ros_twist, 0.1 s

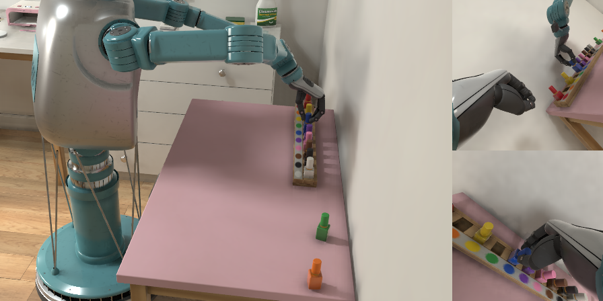R 637 -263 838, 1 -1 -100, 85 -52 1, 10, tips 16 33 124, 21 59 125, 4 56 125. L 709 47 863, 31 -64 -71, -31 64 -71, 0, tips 14 -43 124, 21 -53 125, 4 -49 125. Base. Camera -112 -1529 1560, 31 81 -51, 94 -34 3

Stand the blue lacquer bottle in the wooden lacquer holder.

right_twist: {linear: {x: 0.000, y: 0.000, z: 0.000}, angular: {x: 0.00, y: 0.00, z: 0.00}}
right_gripper: {position: 0.000}
right_thumb: {thumb_x: 0.000, thumb_y: 0.000, thumb_z: 0.000}
right_index: {index_x: 0.000, index_y: 0.000, index_z: 0.000}
right_middle: {middle_x: 0.000, middle_y: 0.000, middle_z: 0.000}
left_twist: {linear: {x: 0.000, y: 0.000, z: 0.000}, angular: {x: 0.00, y: 0.00, z: 0.00}}
left_gripper: {position: 0.000}
left_thumb: {thumb_x: 0.000, thumb_y: 0.000, thumb_z: 0.000}
left_index: {index_x: 0.000, index_y: 0.000, index_z: 0.000}
left_middle: {middle_x: 0.000, middle_y: 0.000, middle_z: 0.000}
cmd_vel: {linear: {x: 0.000, y: 0.000}, angular: {z: 0.00}}
